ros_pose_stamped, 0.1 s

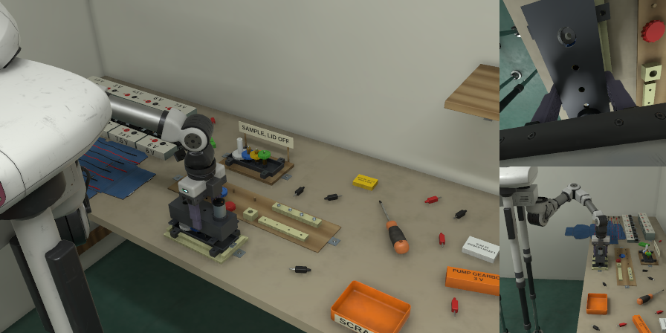R 617 -35 73, -1 -1 -100, 99 -14 -1, 59. Camera -229 -677 892, 72 44 -55, 49 -87 -6
pose: {position: {x: 0.6167, y: -0.0345, z: 0.0732}, orientation: {x: -0.755, y: -0.655, z: 0.006, w: 0.001}}
gripper: {position: 0.0588}

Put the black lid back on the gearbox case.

pose: {position: {x: 0.6167, y: -0.0350, z: 0.0711}, orientation: {x: -0.755, y: -0.655, z: 0.006, w: 0.001}}
gripper: {position: 0.0488}
